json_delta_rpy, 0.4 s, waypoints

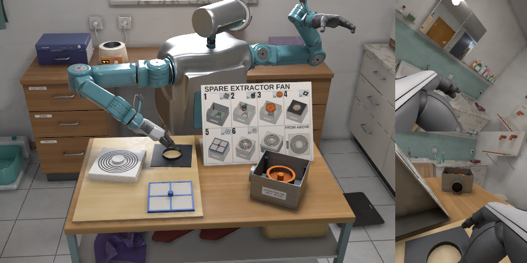R 357 -315 958, -18 54 -82, 95 32 0, 64, tips 15 -8 124, 15 100 126, 6 44 74. L 404 389 1309, 91 -40 -11, -41 -91 -5, 96, tips 15 12 123, 21 -106 124, 4 -106 125. Base. Camera 1605 -817 1818, -76 39 -52, 45 89 1

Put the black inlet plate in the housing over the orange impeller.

{"right": {"position": {"x": -5.5, "y": 20.0, "z": -50.2}, "grip": 0.56, "thumb": {"thumb_x": 0.2, "thumb_y": 8.8, "thumb_z": -0.2}, "index": {"index_x": 0.0, "index_y": -2.0, "index_z": 0.0}, "middle": {"middle_x": 0.0, "middle_y": 0.1, "middle_z": 0.0}}, "base": {"forward": -0.1, "left": -0.1, "turn_left": 0.0}}
